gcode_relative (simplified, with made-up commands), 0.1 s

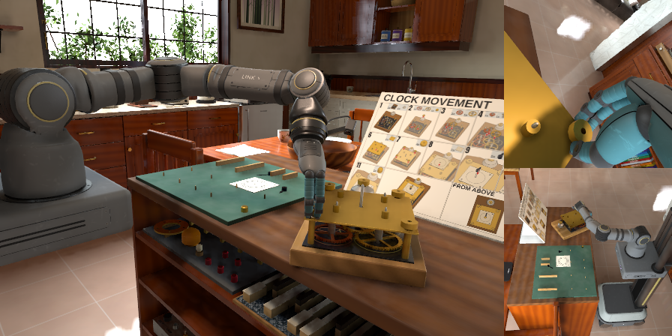R 370 -360 99, 0 -1 -100, -77 -63 1, 16, tips 9 25 103, 20 54 105, 5 54 105. Base. Camera -99 -720 323, 65 71 -26, 74 -67 1

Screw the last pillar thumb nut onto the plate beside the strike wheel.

G91 G1 X0.0 Y0.0 Z0.0 A0.0 B0.0 C-0.4 S0.8
